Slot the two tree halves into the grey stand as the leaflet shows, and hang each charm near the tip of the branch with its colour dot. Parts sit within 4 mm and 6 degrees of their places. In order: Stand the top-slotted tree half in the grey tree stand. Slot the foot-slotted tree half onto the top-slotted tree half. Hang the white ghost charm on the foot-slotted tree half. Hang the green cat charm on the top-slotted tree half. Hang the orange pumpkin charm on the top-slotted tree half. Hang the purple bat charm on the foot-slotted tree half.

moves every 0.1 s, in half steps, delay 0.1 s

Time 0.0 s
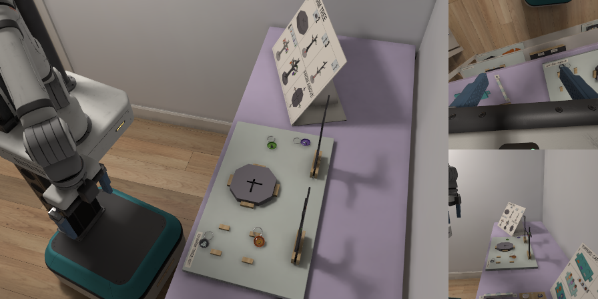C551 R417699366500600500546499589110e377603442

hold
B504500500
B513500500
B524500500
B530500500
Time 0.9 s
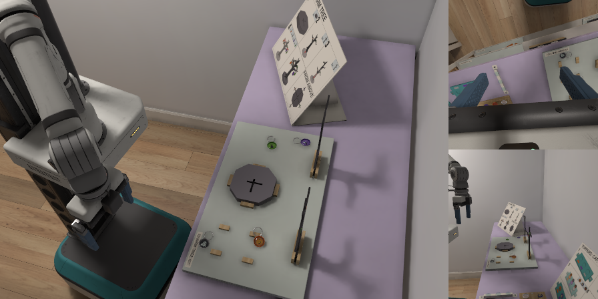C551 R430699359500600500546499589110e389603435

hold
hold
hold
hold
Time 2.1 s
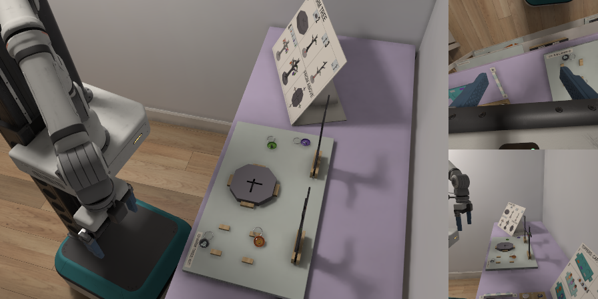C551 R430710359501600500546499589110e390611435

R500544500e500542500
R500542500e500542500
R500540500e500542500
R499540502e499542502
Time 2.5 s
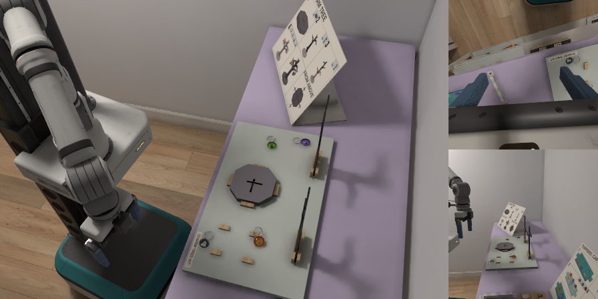C551 R430719359501600500546499589110e390620434

R499538502e499542502
R500532500e499542504
R500518500e499528504
R500504500
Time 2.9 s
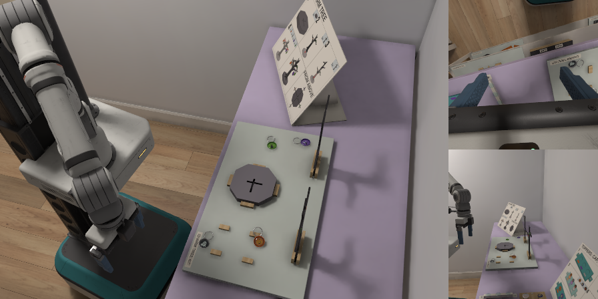C551 R430727359500600501546499589110e390629435

hold
hold
hold
R501500498500500500460
R510496495500504500460
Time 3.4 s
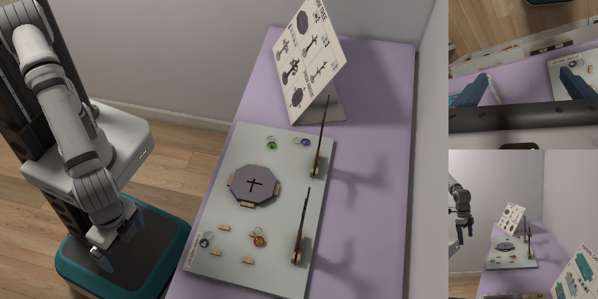C551 R430727359500600500546499589110e390630435

R524492491500510500460
R547486485500518500460
R569478480500524500460
R593472477500532500460
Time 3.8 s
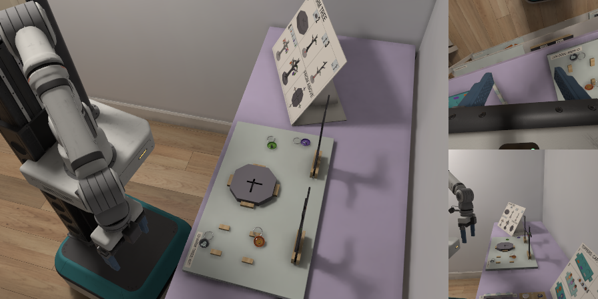C551 R435725357500600500553499585089e392631433

R607470480500538500460
R616470486500542500465
R618470493500542500500
R619472502499542497500
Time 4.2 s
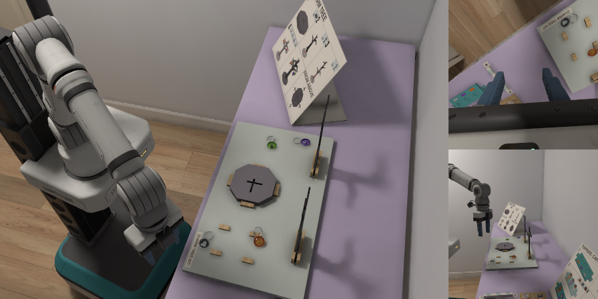C551 R457718353500600501573500568053e403636425

R618474510499542497500
R617478521501542498500
R617480529500544500500
R614484538500544500500
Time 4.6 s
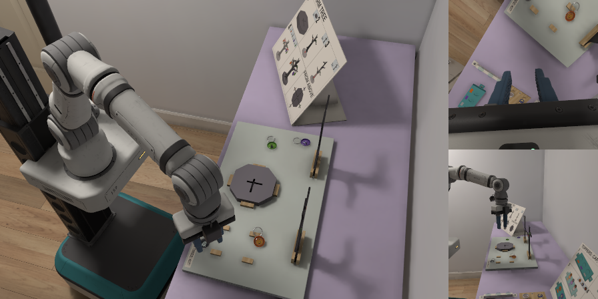C551 R482713354500600500590500543036e417643420

R611484546499542497500
R608488555499542497500
R604492563501544498500
R600498570500544500500
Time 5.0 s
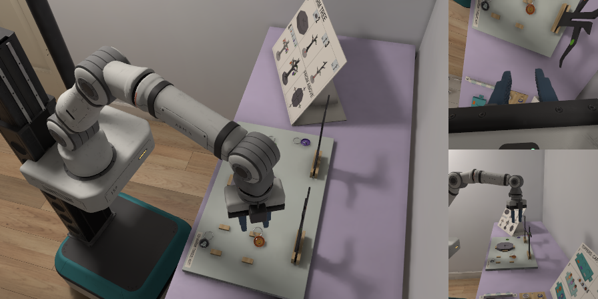C551 R506710363500600500599500512036e431651419

R592500573500542500500
R578506571501538498500
R562512562501532498500
R539514542501520498500
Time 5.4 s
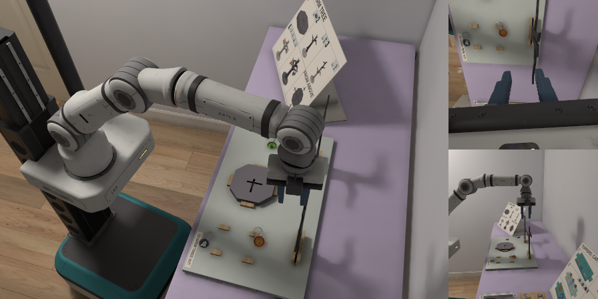C551 R526710378499600500598501481036e445661422

R521514526500510500500
R507508511
hold
hold
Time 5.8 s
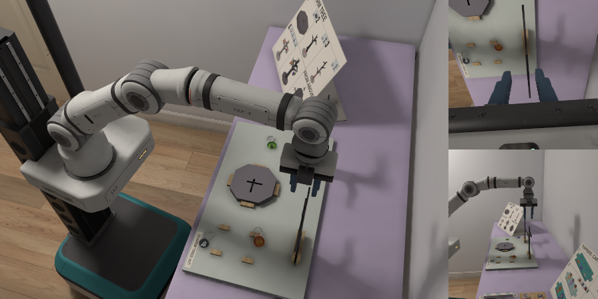C551 R532712384499600500596501472036e449664424

hold
R502514494501500498500
R506532489501500498492
R506556489
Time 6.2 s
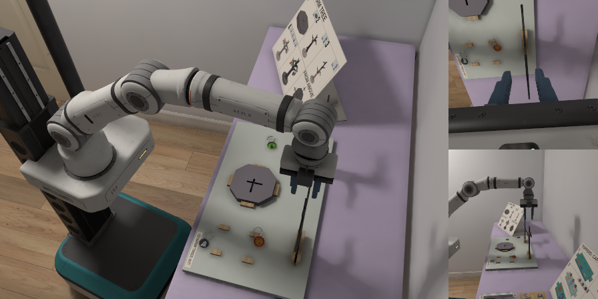C551 R532715383500600500596500472036e449664424

R504572493500500500484
R501580498
R500580500500500500493
R499566502
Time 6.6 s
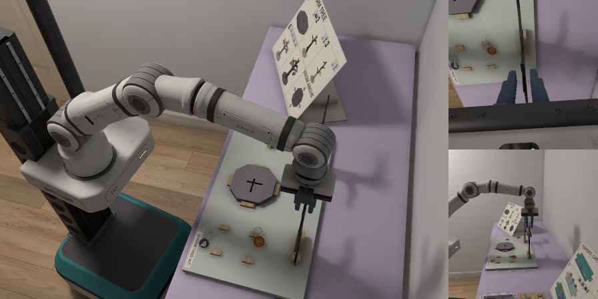C551 R533730382500600501596500471016e449666423

R500546500
R500522500
hold
hold
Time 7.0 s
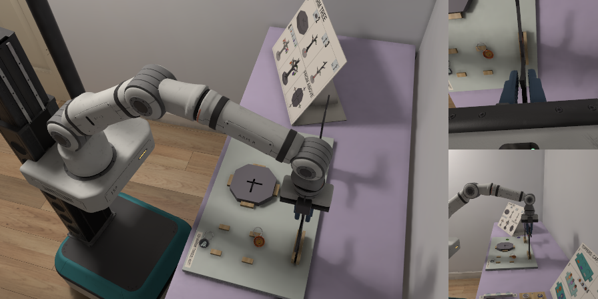C551 R533739382500600501596500471014e450667423

R500500500501500498486
hold
R498498499
hold
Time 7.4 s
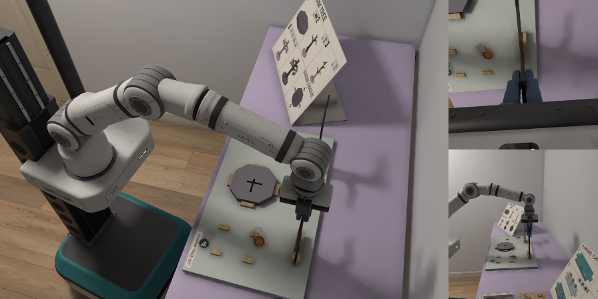C551 R533739382501600501596499471005e450667423

hold
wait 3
R500488500
R499474502
R499452510
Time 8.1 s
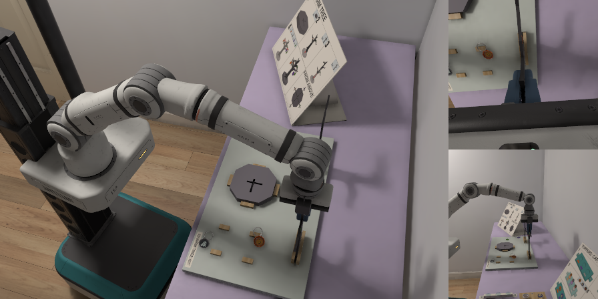C551 R533738382501600501596500471005e450666423

R494436525
R484440558
R471452590499500502500
R462468607
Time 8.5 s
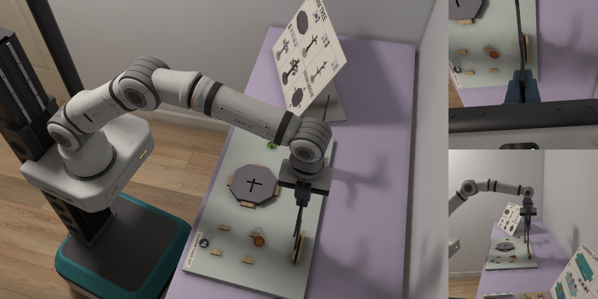C551 R532727388501600501596499471005e447661427

R452480611
R443492606
R438498602
R431508598
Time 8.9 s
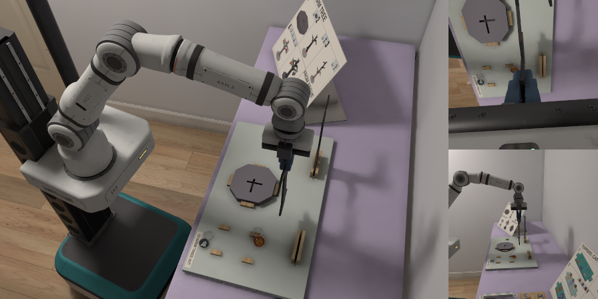C551 R523722411500600500596500471005e435647439

R427516590
R433526573
R445532554
R464532533
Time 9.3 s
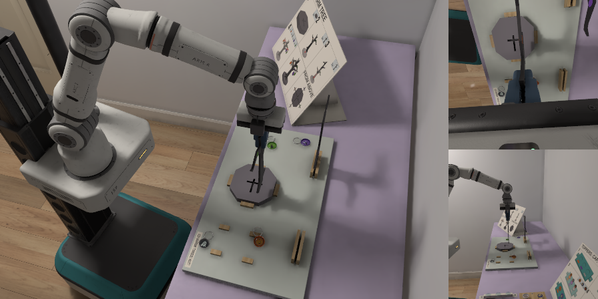C551 R509725430500600500596500471005e422638448

R482524515502500501500
R494514505
hold
R500500500
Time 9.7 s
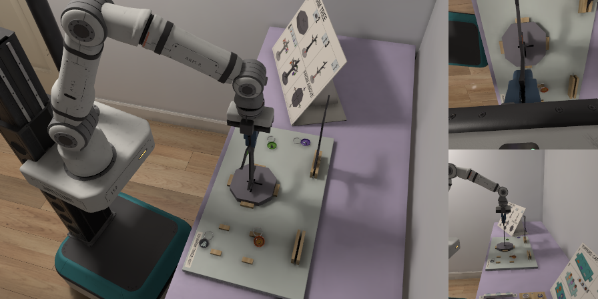C551 R504731435500600501596500471005e419636450

hold
hold
R504502501
R506506500
R506510500
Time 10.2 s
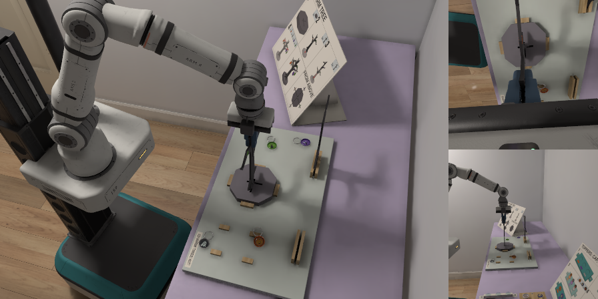C551 R505731435500600501596500471005e419637450

R502510501
R499508502
R500508500
R500510500
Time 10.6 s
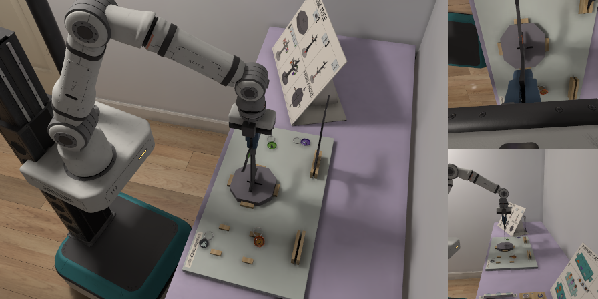C551 R506733435500600501596500471005e421637450

R500512500
R500510500
R500510500
R500510500
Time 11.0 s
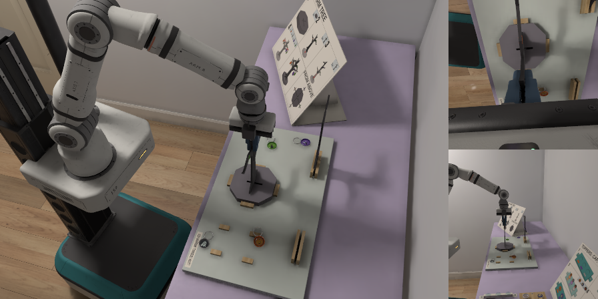C551 R506736435500600501596500471005e422638450

R500510500
R500506500
hold
hold
R500500500
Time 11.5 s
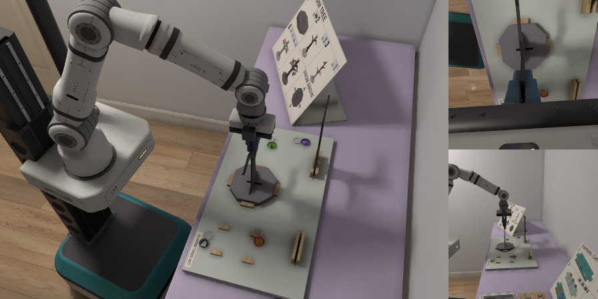C551 R506737435500600501596500471005e422638450

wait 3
R500500500500500500510
R500502500
R500504500
hold
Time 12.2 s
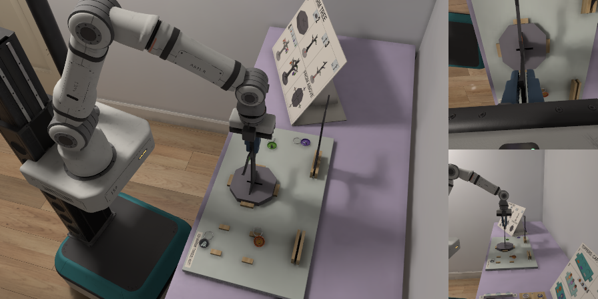C551 R506737435500600501596500471015e422638450

hold
R500488500
R500470500
R500440500
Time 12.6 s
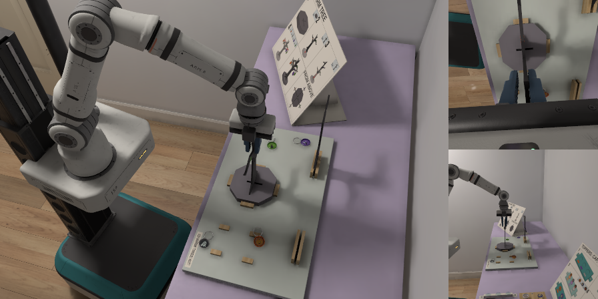C551 R506737435500600501596500471015e422638450

R502416501
R528406505
R562412509500500500521
R587434515
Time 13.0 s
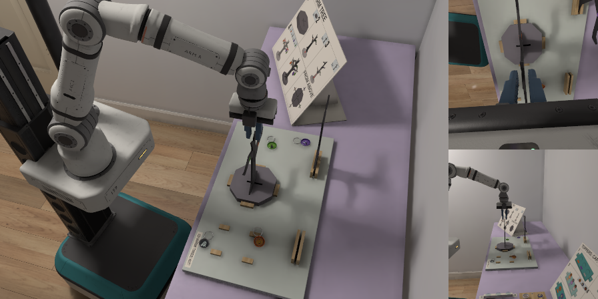C551 R508720436501600501596500471015e419636450

R596454520
R596470527
R595484532
R592496535
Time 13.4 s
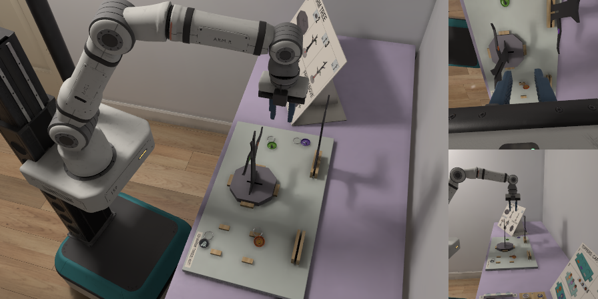C551 R527709439500600501596500472036e434645451

R587504538
R581516543
R573526546500500500500
R562542549
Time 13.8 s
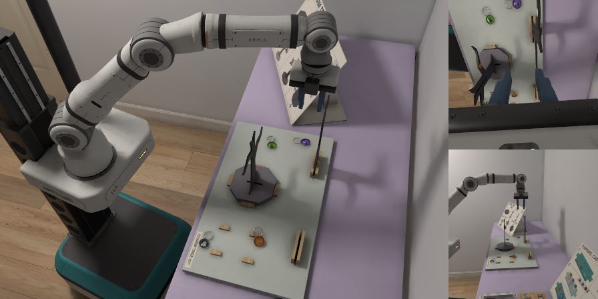C551 R545709447500600501596500472036e452660453

R552554548
R531550533
R514536515
R501516503
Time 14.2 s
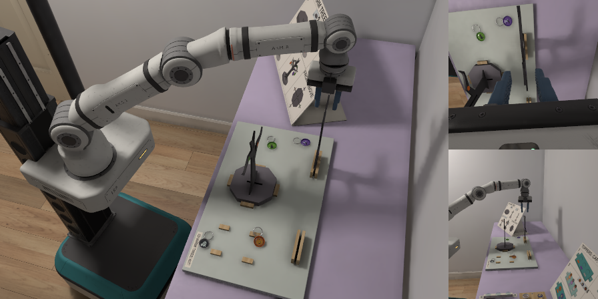C551 R556719456499600501596501472036e464675457

hold
R500502500
hold
R500500500
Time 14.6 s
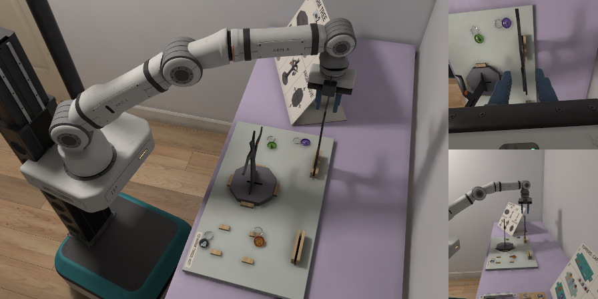C551 R556721456500600501596501472036e464675457

R499508502498500499500
R499518502498500499492
R497534501
R498548499500500500484
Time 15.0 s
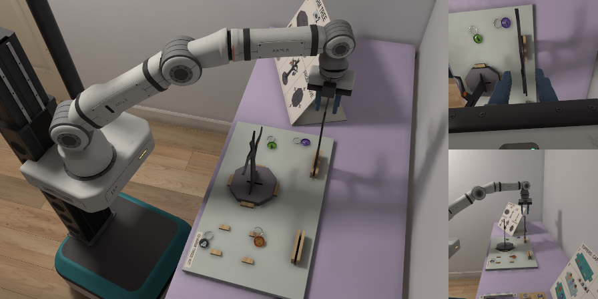C551 R556723456500600500596500472036e463674457

R498554499
R500554500500500500494
R500544500
R500532500
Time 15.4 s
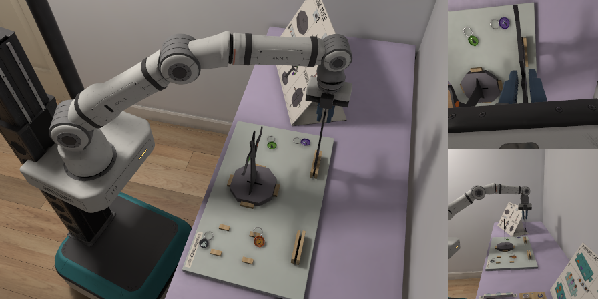C551 R556734456500600500596500472015e463673457

R500516500
hold
hold
R498500499500500500485
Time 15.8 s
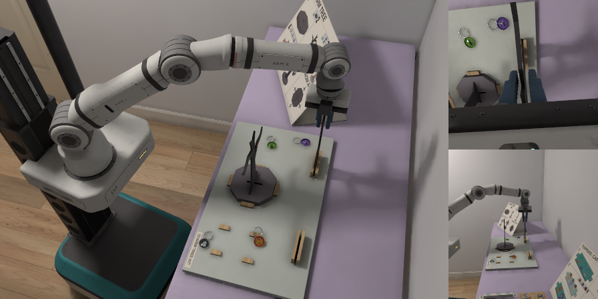C551 R556739456500600500596500472015e463674457

hold
R500498500
hold
hold
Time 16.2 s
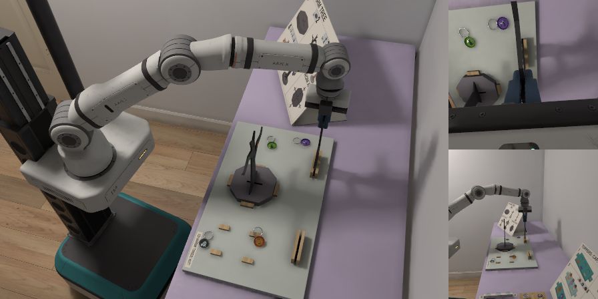C551 R556739456500600500596500472005e463674457

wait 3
R500486500
R498470499500498500500
R490444493500488500500
R480422483500474500500
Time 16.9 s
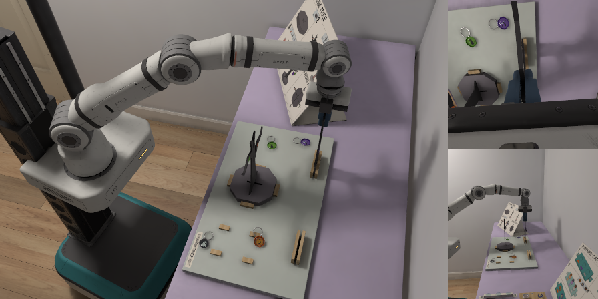C551 R556736456500600500596500472005e463673457

R462402473500458500500
R448392467500444500500
R436394465500438500500
R432396464499436502500
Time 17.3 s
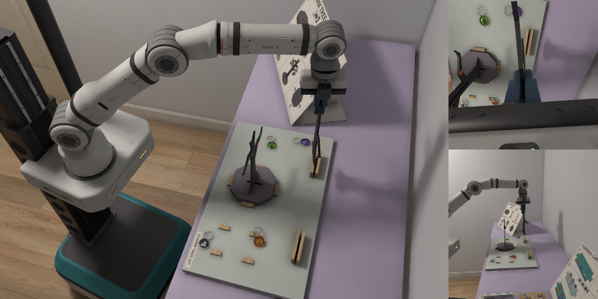C551 R549717451501600500600499501005e455663455

R427398464499434502500
R424402467499434502500
R415408469499434502500
R409412471499432502500
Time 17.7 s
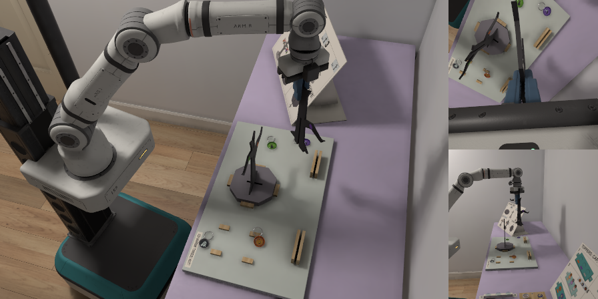C551 R533695444501600500588499547005e441649452

R404420472500428500500
R399430474500428500500
R404454480499434502500
R419480485499446502500
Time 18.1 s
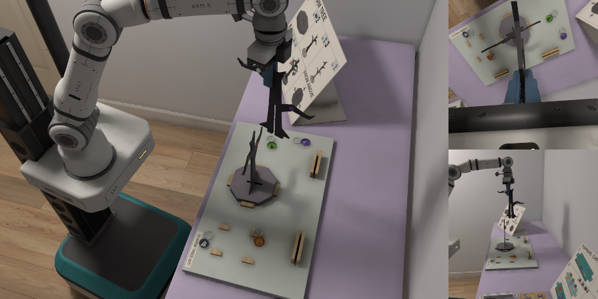C551 R513678439501600501553499584005e422637451

R451504491499466502500
R476514497499484502500
R494512500
hold
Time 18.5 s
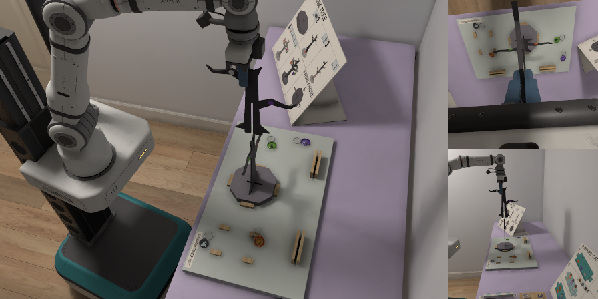C551 R501677437500600501528499596005e410633452

R500500500
hold
hold
R500506500499500497500
R502512501
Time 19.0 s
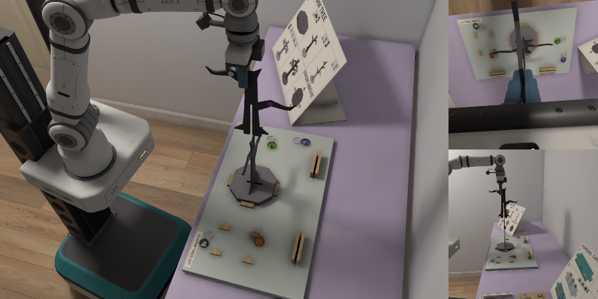C551 R501678437500600500528500596005e410633452

R502514501501500498500
R500518500
R500520500
R498520499
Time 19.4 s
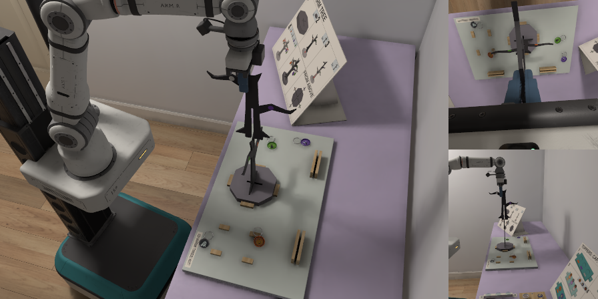C551 R501681437501600500528499596005e409632452

R500524500
R500530500
R499544502
R500556500
